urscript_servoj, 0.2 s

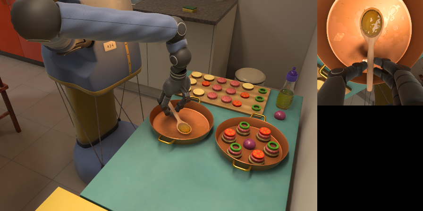R joints 125 37 -117 122 -68 29 -66, 607 -137 41, -14 8 -99, -51 -86 0, 12, tips 0 -18 176, 15 17 178, -15 18 177. Torso joints 446. Base. Camera 1136 -894 729, -51 63 -59, 78 62 0
servoj([2.1789, 0.6428, -2.0424, 2.1224, -1.1784, 0.5113, -1.1568])
rq_move(234)
set_thumb([0.000, -0.018, 0.176])
set_index([0.015, 0.017, 0.178])
set_middle([-0.015, 0.018, 0.177])
set_torso([0.446])
set_base([0.000, 0.000, 0.0000])

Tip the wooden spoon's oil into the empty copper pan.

servoj([2.1829, 0.6627, -2.0335, 2.1207, -1.1728, 0.5276, -1.1675])
rq_move(255)
set_thumb([0.000, -0.005, 0.171])
set_index([0.015, 0.007, 0.174])
set_middle([-0.015, 0.010, 0.174])
